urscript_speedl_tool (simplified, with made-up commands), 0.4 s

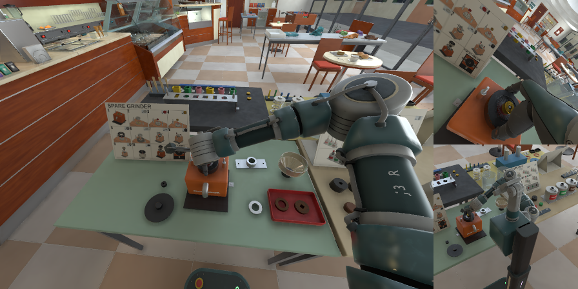R -39 469 351, 0 100 -1, 8 1 100, 84, tips 15 -1 125, 23 100 126, 6 97 125, -10 43 56, -22 42 51. Base. Head 6 46. Camera 635, 0 72 69, 100 0 0

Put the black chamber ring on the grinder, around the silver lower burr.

speedl(in_tool([-0.001, -0.001, 0.017, 0.00, 0.00, 0.00]), a=5)
rq_move(71)
set_thumb([0.000, 0.000, 0.000])
set_index([0.000, 0.000, 0.000])
set_middle([0.000, 0.000, 0.000])
set_ring([0.000, 0.000, 0.000])
set_little([0.000, 0.000, 0.000])
set_base([0.000, 0.000, 0.000])
set_head([0.00, 0.00])
